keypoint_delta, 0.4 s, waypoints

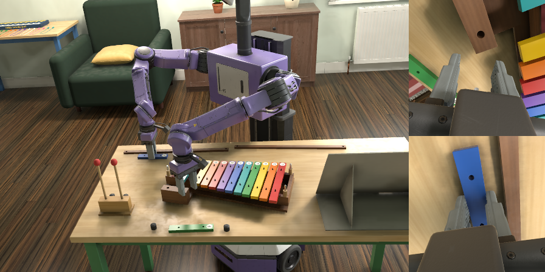R -302 894 1509, 0 100 0, 11 0 99, 25. L -126 831 1150, 1 100 1, 77 -1 64, 43. Base. Camera 913, -4 48 88, 100 8 0

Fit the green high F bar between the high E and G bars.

R500500500501500508499500492 L507525404464500519534499477 B500500500
